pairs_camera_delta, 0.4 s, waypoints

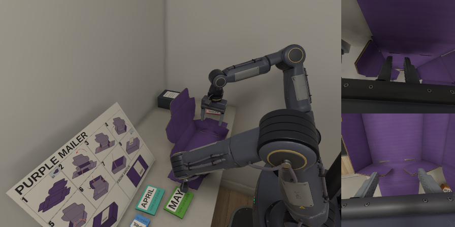R 203 35 952, -1 84 55, -89 -26 38, 80. L 119 198 792, 37 17 91, -87 -27 40, 23. Base. Camera 628, 0 -84 -54

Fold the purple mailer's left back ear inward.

R: position x=+2 y=+10 z=+6 rotation rx=-0.4 ry=+0.6 rz=-0.3 grip=-12 | L: position x=-23 y=-27 z=-14 rotation rx=-6.2 ry=-11.2 rz=+7.2 grip=-23 | base forward=+0 left=+0 turn_left=+0.0
